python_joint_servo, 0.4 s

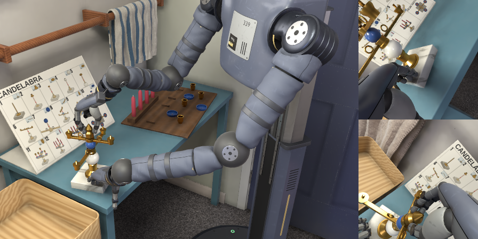R joints 23 14 -30 103 -10 -98 60, 546 -185 214, 0 0 -100, 82 -57 0, 18, tips 14 28 124, 24 60 126, 6 63 126, -10 43 56, -22 42 51. L joints 31 0 -42 49 66 -46 -76, 527 -67 32, 12 -15 -98, -13 98 -17, 96, tips 15 12 123, 21 -106 124, 4 -107 126, -13 -107 122, -28 -104 102. Torso joints 847. Base. Camera 735 935 882, -36 -79 -49, -91 40 3
right.servo_j([0.397, 0.250, -0.520, 1.792, -0.168, -1.715, 1.042])
right.gripper.move(0.018)
right.move_thumb(0.014, 0.028, 0.124)
right.move_index(0.024, 0.060, 0.126)
right.move_middle(0.006, 0.063, 0.126)
right.move_ring(-0.010, 0.043, 0.056)
right.move_little(-0.022, 0.042, 0.051)
left.servo_j([0.535, 0.006, -0.735, 0.858, 1.158, -0.805, -1.334])
left.gripper.move(0.096)
left.move_thumb(0.015, 0.012, 0.123)
left.move_index(0.021, -0.106, 0.124)
left.move_middle(0.004, -0.107, 0.126)
left.move_ring(-0.013, -0.107, 0.122)
left.move_little(-0.028, -0.104, 0.102)
torso.move(0.847)
base.move(0.000, 0.000, 0.000)

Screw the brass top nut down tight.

right.servo_j([0.400, 0.546, -0.525, 1.838, 0.464, -1.275, 0.368])
right.gripper.move(0.024)
right.move_thumb(0.014, 0.026, 0.124)
right.move_index(0.024, 0.066, 0.126)
right.move_middle(0.006, 0.067, 0.126)
right.move_ring(-0.010, 0.042, 0.058)
right.move_little(-0.022, 0.042, 0.052)
left.servo_j([0.542, 0.001, -0.740, 0.842, 1.149, -0.806, -1.327])
left.move_middle(0.004, -0.104, 0.126)
